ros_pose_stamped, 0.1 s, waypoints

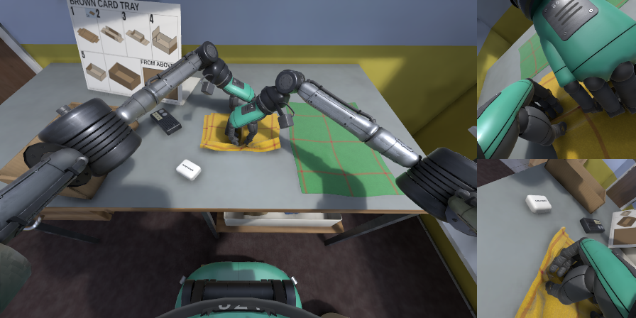R 522 -7 797, 0 4 -100, 1 100 4, 16, tips 15 30 125, 21 61 125, 4 61 125, -12 62 122, -28 64 110. L 635 -15 796, 1 -2 -100, 2 100 -2, 15, tips 15 -32 124, 21 -62 125, 4 -61 125, -13 -61 121, -27 -63 109. Base. Head 0 44. Camera 167 0 1218, 56 0 -83, 0 -100 0
right_pose: {position: {x: 0.5219, y: -0.0074, z: 0.7966}, orientation: {x: -0.005, y: -1.000, z: -0.018, w: 0.000}}
right_gripper: {position: 0.0156}
right_thumb: {thumb_x: 0.0154, thumb_y: 0.0304, thumb_z: 0.1246}
right_index: {index_x: 0.0213, index_y: 0.0607, index_z: 0.1254}
right_middle: {middle_x: 0.0039, middle_y: 0.0613, middle_z: 0.1250}
right_ring: {ring_x: -0.0122, ring_y: 0.0618, ring_z: 0.1217}
right_little: {little_x: -0.0277, little_y: 0.0637, little_z: 0.1096}
left_pose: {position: {x: 0.6350, y: -0.0150, z: 0.7962}, orientation: {x: 0.008, y: 1.000, z: -0.011, w: 0.003}}
left_gripper: {position: 0.0147}
left_thumb: {thumb_x: 0.0148, thumb_y: -0.0317, thumb_z: 0.1241}
left_index: {index_x: 0.0206, index_y: -0.0616, index_z: 0.1253}
left_middle: {middle_x: 0.0038, middle_y: -0.0611, middle_z: 0.1250}
left_ring: {ring_x: -0.0128, ring_y: -0.0614, ring_z: 0.1215}
left_little: {little_x: -0.0273, little_y: -0.0632, little_z: 0.1095}
base: {forward: 0.0000, left: 0.0000, turn_left: 0.000}
head: {pan: 0.001, tilt: 0.767}

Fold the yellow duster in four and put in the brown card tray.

right_pose: {position: {x: 0.5227, y: -0.0082, z: 0.7954}, orientation: {x: -0.005, y: -1.000, z: -0.018, w: 0.001}}
right_gripper: {position: 0.0241}
right_thumb: {thumb_x: 0.0154, thumb_y: 0.0231, thumb_z: 0.1248}
right_index: {index_x: 0.0213, index_y: 0.0641, index_z: 0.1254}
right_middle: {middle_x: 0.0039, middle_y: 0.0640, middle_z: 0.1251}
right_ring: {ring_x: -0.0122, ring_y: 0.0645, ring_z: 0.1217}
right_little: {little_x: -0.0277, little_y: 0.0673, little_z: 0.1096}
left_pose: {position: {x: 0.6353, y: -0.0149, z: 0.7958}, orientation: {x: 0.008, y: 1.000, z: -0.011, w: 0.002}}
left_gripper: {position: 0.0225}
left_thumb: {thumb_x: 0.0148, thumb_y: -0.0244, thumb_z: 0.1241}
left_index: {index_x: 0.0206, index_y: -0.0640, index_z: 0.1253}
left_middle: {middle_x: 0.0038, middle_y: -0.0648, middle_z: 0.1251}
left_ring: {ring_x: -0.0128, ring_y: -0.0650, ring_z: 0.1215}
left_little: {little_x: -0.0273, little_y: -0.0669, little_z: 0.1095}
base: {forward: 0.0001, left: -0.0008, turn_left: 0.000}
head: {pan: -0.007, tilt: 0.766}
